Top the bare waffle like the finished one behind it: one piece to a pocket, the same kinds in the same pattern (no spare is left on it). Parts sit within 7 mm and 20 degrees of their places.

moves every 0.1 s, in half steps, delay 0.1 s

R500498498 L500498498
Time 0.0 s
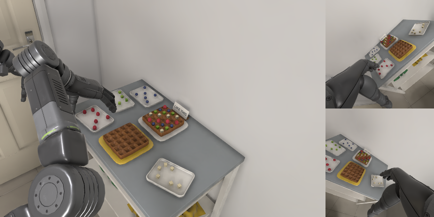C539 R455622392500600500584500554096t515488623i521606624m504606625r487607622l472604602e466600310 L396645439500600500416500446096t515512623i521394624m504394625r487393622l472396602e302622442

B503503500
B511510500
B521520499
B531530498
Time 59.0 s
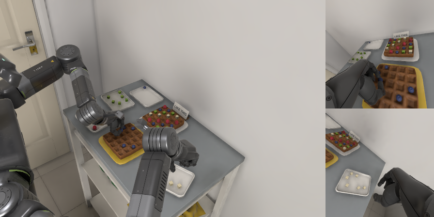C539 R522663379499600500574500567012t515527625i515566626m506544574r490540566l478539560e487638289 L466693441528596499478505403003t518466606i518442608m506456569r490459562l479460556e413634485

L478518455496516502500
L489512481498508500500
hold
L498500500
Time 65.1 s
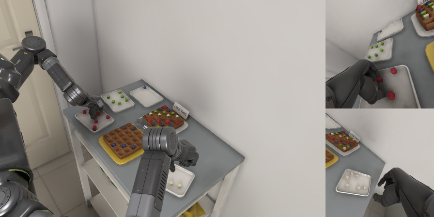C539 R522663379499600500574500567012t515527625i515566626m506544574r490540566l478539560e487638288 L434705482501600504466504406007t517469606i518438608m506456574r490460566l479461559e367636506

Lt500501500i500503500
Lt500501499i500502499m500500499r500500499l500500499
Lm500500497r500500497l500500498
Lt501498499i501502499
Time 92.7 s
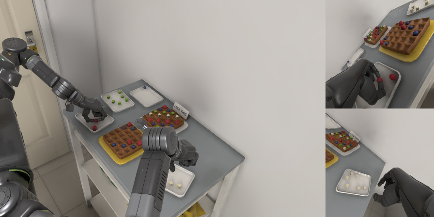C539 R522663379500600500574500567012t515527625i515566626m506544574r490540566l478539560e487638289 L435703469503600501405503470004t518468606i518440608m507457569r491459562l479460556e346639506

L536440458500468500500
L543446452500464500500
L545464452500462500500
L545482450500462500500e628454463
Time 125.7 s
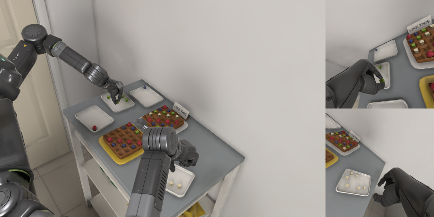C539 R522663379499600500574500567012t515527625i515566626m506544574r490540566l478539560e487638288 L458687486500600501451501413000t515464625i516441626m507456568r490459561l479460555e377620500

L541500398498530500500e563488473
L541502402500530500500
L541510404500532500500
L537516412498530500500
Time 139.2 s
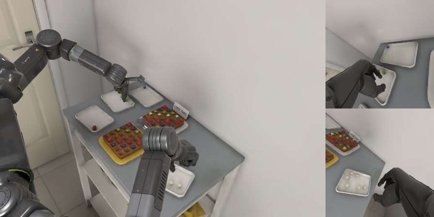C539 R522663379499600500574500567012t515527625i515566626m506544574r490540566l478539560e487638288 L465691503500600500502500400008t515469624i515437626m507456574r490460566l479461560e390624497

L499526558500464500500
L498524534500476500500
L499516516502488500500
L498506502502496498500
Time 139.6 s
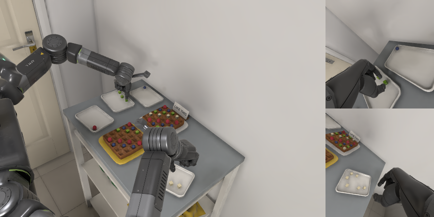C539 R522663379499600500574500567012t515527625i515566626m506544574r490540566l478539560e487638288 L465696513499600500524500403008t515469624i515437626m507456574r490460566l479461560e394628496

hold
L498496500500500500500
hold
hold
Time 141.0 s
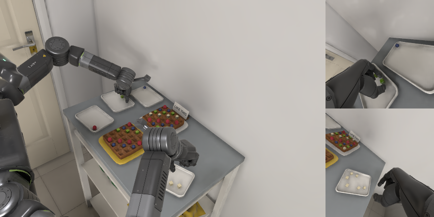C539 R522663379500600500574500567012t515527625i515566626m506544574r490540566l478539560e487638288 L465701513499600501528501404011t515471624i515435626m507456574r490460566l479461560e396631496

hold
L498500500t500497500i500503500
Lt500495500i500505500
L498500500i500505500
Lt500496500i500506500
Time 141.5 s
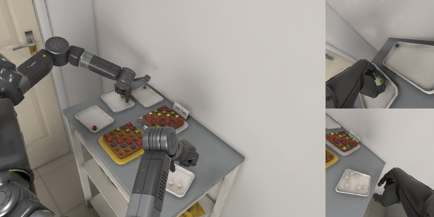C539 R522663379499600500574500567012t515527625i515566626m506544574r490540566l478539560e487638288 L465701513499600501528501404007t515469624i515437626m507456574r490460566l479461560e396631496

Lt500496500i500506500
Lt501500500i500502499
Lt501496499i501504498m500500498r500500499l500500499
Lm500500497r500500497l500500498
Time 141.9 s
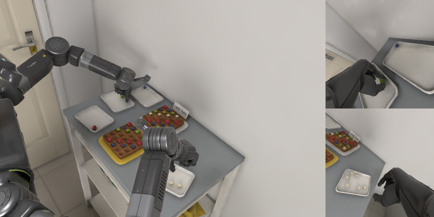C539 R522663379499600500574500567012t515527625i515566626m506544574r490540566l478539560e487638288 L465701513499600501528501404003t515467625i516442626m507456574r490460566l479461560e396631496

L498492500t500494498i501505499m500500497l500500497
L498482498m500500497r500500497
L497462488500508498500t500495499m500500497r500499498l500499498
L501446474500516498500t500496499r500499498
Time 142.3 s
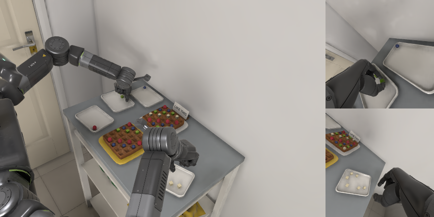C539 R522663379499600500574500567012t515527625i515566626m506544574r490540566l478539560e487638288 L465700513499600501528501404002t515465624i516442626m507456571r490460563l479461557e396630496

L505438444500526500500e490460493
L510446415500532502500e499458486
L513464399500536500500
L512482395500536500500
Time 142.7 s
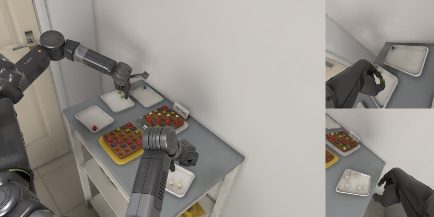C539 R522663379500600500574500567012t515527625i515566626m506544574r490540566l478539560e487638288 L466689502500600501511501401002t515466624i516442626m507456569r490459561l478460556e394623495

L512494395500536500500
L511498397498536500500e527488479
L510498395498536500500e525486479
L510498395498538500500e533488472
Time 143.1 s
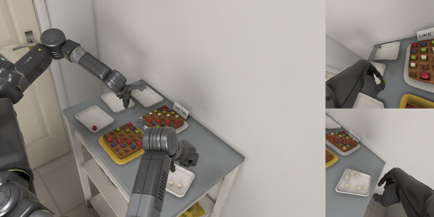C539 R522663379499600500574500567012t515527625i515566626m506544574r490540566l478539560e487638288 L470687480500600501485501401002t515466624i516442626m507456569r490459561l478460556e398620491

L512498395500538500500e536490470
L513498397500536500500e538492468
L511500397498536500500e538494466
L510500395498536500500
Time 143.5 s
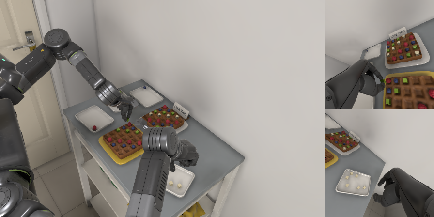C539 R522663379500600500574500567012t515527625i515566626m506544574r490540566l478539560e487638288 L473687458500600501459501409002t515466624i516442626m507456569r490459561l478460556e405617485

L511498397500536500500
L511502399500536500500
L511510407498536500500t501495499m500500499l501500499e538502460
L508516423498532500500
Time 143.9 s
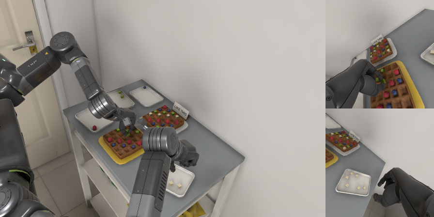C539 R522663379499600500574500567012t515527625i515566626m506544574r490540566l478539560e487638289 L475687435500600501436501423002t515466624i516442626m507456569r490459561l478460556e414617477

L503518452498524500500
L499514480
L498504498500504498500
hold
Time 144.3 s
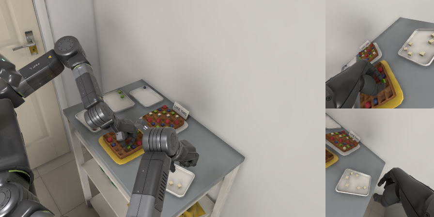C539 R522663379499600500574500567012t515527625i515566626m506544574r490540566l478539560e487638289 L477691424499600501424500435002t515466624i516442626m507456568r490459561l479460555e418618472

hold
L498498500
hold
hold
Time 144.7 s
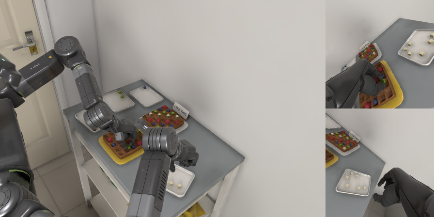C539 R522663379499600500574500567012t515527625i515566626m506544574r490540566l478539560e487638289 L477691424500600501424501436002t515466624i516442626m507456568r490459561l479460555e418619473

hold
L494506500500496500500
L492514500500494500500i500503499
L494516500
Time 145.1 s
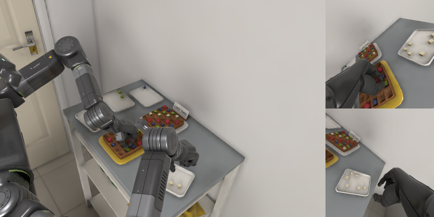C539 R522663379499600500574500567012t515527625i515566626m506544574r490540566l478539560e487638289 L477691424500600501424501435000t516462624i517446625m507456568r490459561l479460555e419619472

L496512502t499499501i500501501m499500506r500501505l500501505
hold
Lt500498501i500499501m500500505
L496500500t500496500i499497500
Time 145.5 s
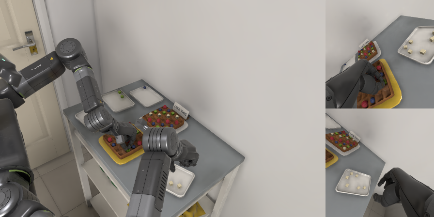C539 R522663379499600500574500567012t515527625i515566626m506544574r490540566l478539560e487638289 L476694424500600501425501434000t515461624i517447625m506456573r490460565l479461559e420620472

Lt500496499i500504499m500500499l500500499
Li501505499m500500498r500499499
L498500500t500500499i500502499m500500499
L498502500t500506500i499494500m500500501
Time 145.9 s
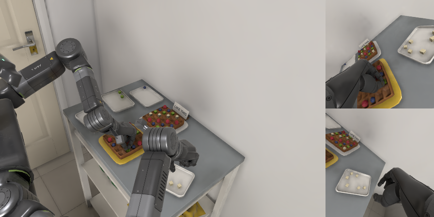C539 R522663379499600500574500567012t515527625i515566626m506544574r490540566l478539560e487638289 L476694424500600501425501434000t515459624i516447626m506456573r490460565l479461559e420620472

Lt500509500i499490500r500500501l500500501
Lt500510500i499489500
L498496502t500506500i499491500
L498488502i499494500
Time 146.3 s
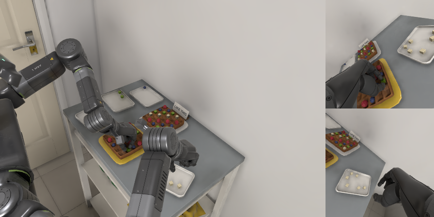C539 R522663379499600500574500567012t515527625i515566626m506544574r490540566l478539560e487638289 L476695424500600501425500434005t515467624i516439625m506456574r490460566l478461559e420621472

L496480502i499499500
L494476506500504500500
L492482528500518500500i500502500
L489490553500530500500e447500559
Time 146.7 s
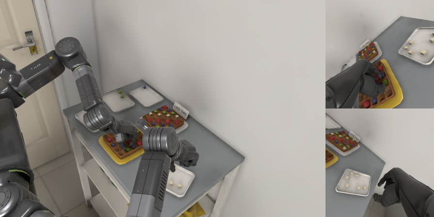C539 R522663379499600500574500567012t515527625i515566626m506544574r490540566l478539560e487638289 L476692425500600501425501434009t515470624i515435625m506456574r490460566l478461560e418619473

L484496577498536500500e424504576
L481498591498538500500e408508581
L481498597500540500500
L481496595500540500500
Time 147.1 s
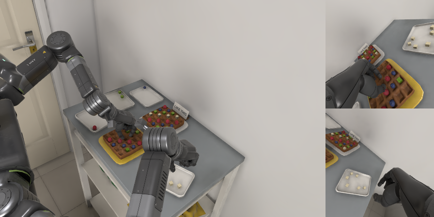C539 R522663379499600500574500567012t515527625i515566626m506544574r490540566l478539560e487638289 L474691439500600500411500454009t515470624i515436625m506456574r490460566l478461560e404620487

L479498595500540500500
L481498593500540500500
L481498595500540500500e412520535
L481498597500540500500
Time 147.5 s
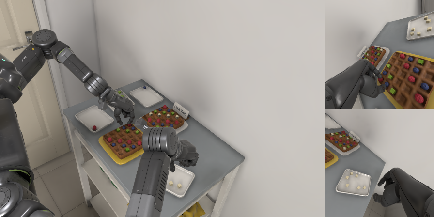C539 R522663379499600500574500567012t515527625i515566626m506544574r490540566l478539560e487638288 L470691459499600500402499482009t515470624i515437625m506456574r490460566l478461560e383626500

L481496595500540498500
L479498595502540500500
L481496595502540500500
L481498595500540500500
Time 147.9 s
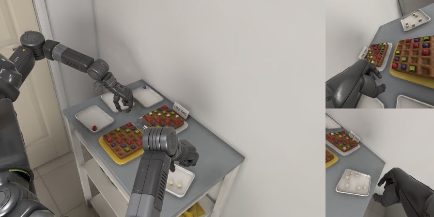C539 R522663379499600500574500567012t515527625i515566626m506544574r490540566l478539560e487638288 L466691479500600500400500510009t515470624i515437625m506456574r490460566l478461560e368631505

L481498593500540500500
L481498593502542500500
L481502593502542500500e512520501
L483508591500540500500
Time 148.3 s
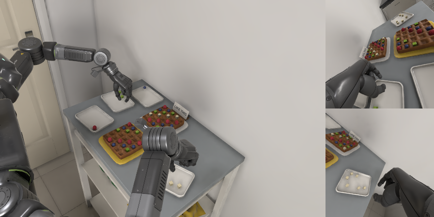C539 R522663379500600500574500567012t515527625i515566626m506544574r490540566l478539560e487638288 L463691499500600500407500538009t515470624i515437625m506456574r490460566l478461560e364639507

L485518585500540500500
L486528569502538500500
L490526545502526500500
L495514516502512500500
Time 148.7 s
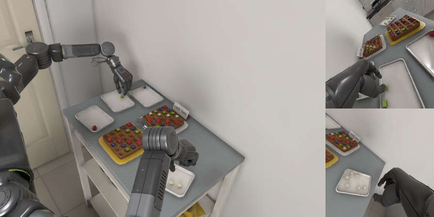C539 R522663379500600500574500567012t515527625i515566626m506544574r490540566l478539560e487638288 L459695517500600500422500562009t515470624i515437625m506456574r490460566l478461560e371644506

L498504504
hold
hold
L498498498500500500500
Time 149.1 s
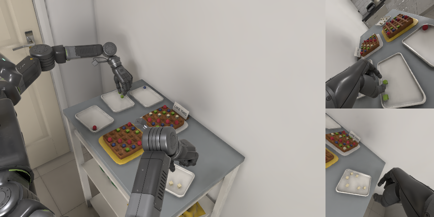C539 R521663379500600500574500567012t515527625i515566626m506544574r490540566l478539560e487638288 L459697520500600500425499566009t515470624i515437625m506456574r490460566l478461560e374645506

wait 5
L500498498
hold
hold
hold
L498508494500504500500t500501500i500498500
L498518492500506500500
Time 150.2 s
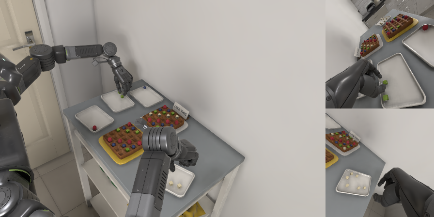C539 R522663379500600500574500567012t515527625i515566626m506544574r490540566l478539560e487638288 L459697519500600500425499567009t515470624i515436625m506456574r490460566l478461560e374645506

L498518494
L498514498t500501500
hold
hold
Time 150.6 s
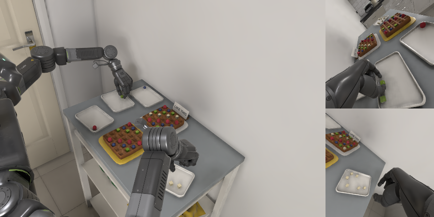C539 R522663379499600500574500567012t515527625i515566626m506544574r490540566l478539560e487638288 L459701518499600500427499568011t515471624i515435625m506456574r490460566l478461560e374647506

hold
L500498498t500495500i500503500
L500500498
Li500503500
Lt500496500i500504500
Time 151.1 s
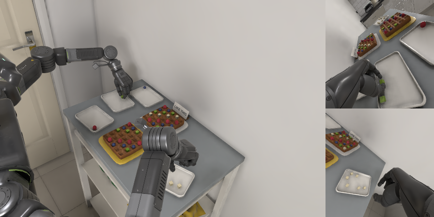C539 R522663379500600500574500567012t515527625i515566626m506544574r490540566l478539560e487638288 L459701518500600500427499568006t515468624i515437625m506456574r490460566l478461560e374647506

Lt500496500
Lt500496500i500504500
Lt500499500i500501500
Lt501497499i501504499m500500498r500500498l501500498
L498492500m500500497r500500497
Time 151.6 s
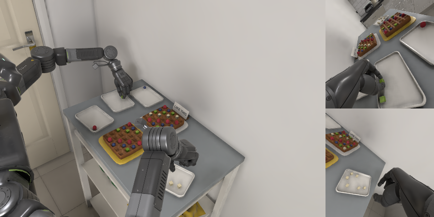C539 R522663379500600500574500567012t515527625i515566626m506544574r490540566l478539560e487638288 L459701518500600500427499568002t515465625i515440626m506456574r490460566l478461560e374647506

L498482498t501495499i501505499m500500497l501500497
L499462488t500495499m500500497r500500497e498478500
L500446470500502500500m500500497l500499498
L503438440r499499498
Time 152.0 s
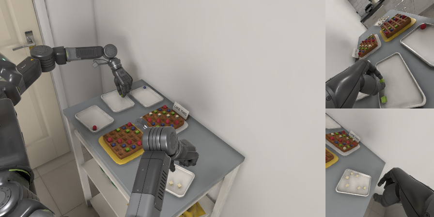C539 R522663379499600500574500567012t515527625i515566626m506544574r490540566l478539560e487638288 L459698518500600500427499568001t515465625i516441626m506456571r491460563l479461557e374645506

L503446414500502500500
L507462398e484478501
L508482393500502500500e488480499
L506494392
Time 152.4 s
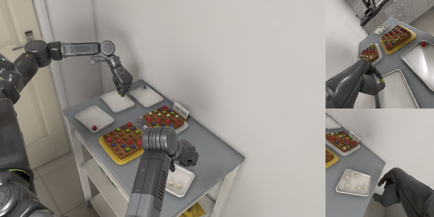C539 R522663379499600500574500567012t515527625i515566626m506544574r490540566l478539560e487638288 L460687502500600501428499569001t515465625i516441626m506456569r490459561l479460555e370640506

L506496394498502500500
L506498394
L506500394500502498500e520486495
L506500394500502498500e526482493
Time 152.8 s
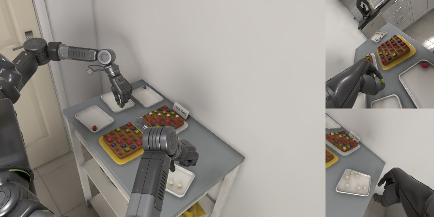C539 R522663379499600500574500567012t515527625i515566626m506544574r490540566l478539560e487638288 L462687479499600501429499570001t515465625i516441626m506456569r490459561l479460555e371637506

L506498394500502500500e534480490
L506498392498502500500e539480488
L506498394e547476483
L506500394500502498500e551474479
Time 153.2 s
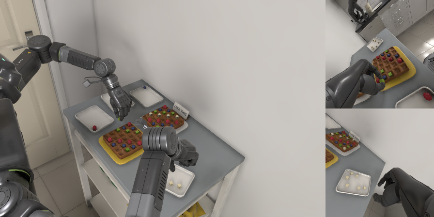C539 R522663379500600500574500567012t515527625i515566626m506544574r490540566l478539560e487638288 L464687457499600501430499571001t515464625i516441626m506456569r490459561l479460555e377633504

L506502396e555472475
L507508398500502500500
L505516404498502500500
L504518430498502500500
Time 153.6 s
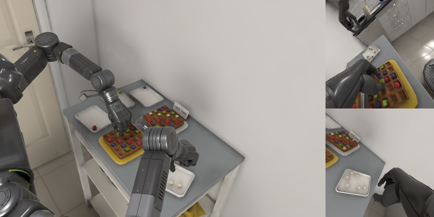C539 R522663379500600500574500567012t515527625i515566626m506544574r490540566l478539560e487638288 L466688435500600501431499572001t515464625i516441626m506456569r490459561l479460555e389627499

L500512458
L499504484
L498500496
hold
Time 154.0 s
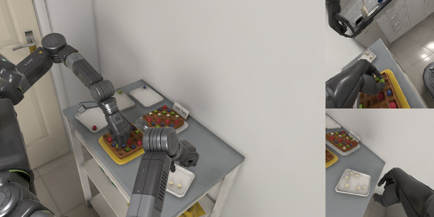C539 R522663379499600500574500567012t515527625i515566626m506544574r490540566l478539560e487638288 L467691424499600500431499573001t515464625i516441626m506456569r490459561l479460555e396626495

hold
hold
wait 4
L496498502
hold
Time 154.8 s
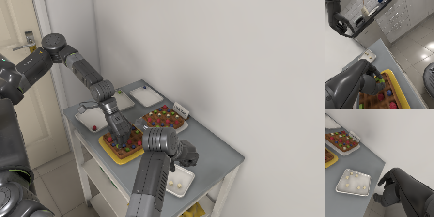C539 R522663379499600500574500567012t515527625i515566626m506544574r490540566l478539560e487638288 L467691424500600500431500573001t515464625i516441626m506456569r490459561l479460555e396627495

L496498502t501495499
hold
hold
hold
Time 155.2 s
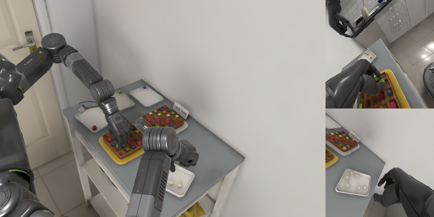C539 R522663379499600500574500567012t515527625i515566626m506544574r490540566l478539560e487638288 L467691424500600500431500573001t515464625i516441626m506456569r490459561l479460555e396627495

L496506500500504500500
L494514500500506500500
L494516502e502502498
L496512502e502500500
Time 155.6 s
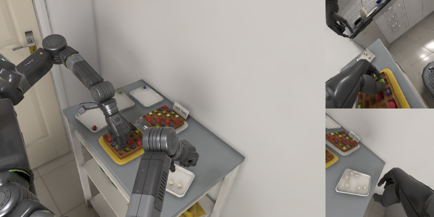C539 R522663379499600500574500567012t515527625i515566626m506544574r490540566l478539560e487638288 L466693424499600500433499574001t515464625i516441626m506456569r490459561l479460555e396628495

L496504500
hold
L498498500
hold
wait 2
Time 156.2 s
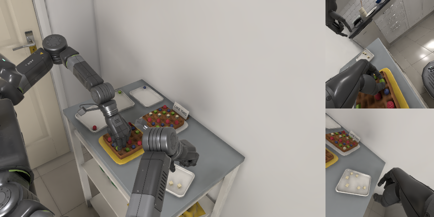C539 R522663379499600500574500567012t515527625i515566626m506544574r490540566l478539560e487638288 L466694424499600500433499575001t515464625i516441626m506456569r490459561l479460555e396628495

R498506502t500501500i500499500 Lt501498499i500502499
R498518502500502498500 L496500500t501500500i500501500
R504544508500506498500 Lt500501500i500499500
R511570515500508500500 Lt500502500i500498500
R517592525500508500500 L498496502t500502500i500497500
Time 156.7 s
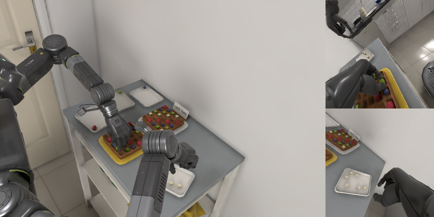C539 R522668379500600500575500566011t515528625i515565626m506544574r490540566l478539560e487639288 L466695424499600500433499575003t516465625i516440626m506456569r490459561l479460555e396628495

R519598527500510500500 L498492502t500503500i500497500
R519594527500510500500 L498484502t500504500m500500502r500500502l500500501
R515582521500510500500 L494474508500496498500t499503500i499499500l500500502
R509556514 L488468531500482498500t499501500m500500502r500500502
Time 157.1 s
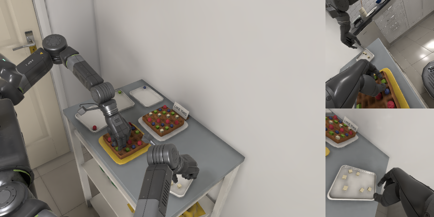C539 R526686384499600500579501561011t515528625i515565626m506544574r490540566l478539560e490645292 L466694425499600500433499574007t516468625i516437626m506456569r490459561l479460555e396628495

R500530506e502504504 L479464555500470500500m500500502r500500502l500500502
R496508502500502498500 L470464582500464500500m500500502r500500502
L467466596500462500500m500500502r500500502e409482525
L465466604500460500500m500500502l500501501
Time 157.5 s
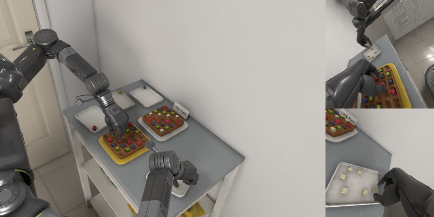C539 R528696386500600500581500558011t515528625i515565626m506544574r490540566l478539560e491647294 L463687435500600500421500561009t515470625i515436626m506456572r490459564l478460558e385624499

L465464604500460500500r500501501
L467464602502462500500
L467464602502462502500m500500501l501500501e420504508
L467464602500460502500e424504504
